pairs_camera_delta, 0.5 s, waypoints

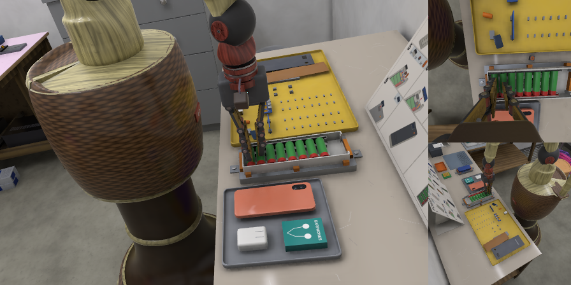R 86 11 820, 20 79 57, 98 -14 -15, 13. Camera 1314, -19 -79 -58

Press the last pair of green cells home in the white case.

position x=-3 y=-12 z=-9 rotation rx=+0.1 ry=-0.2 rz=+0.2 grip=+1
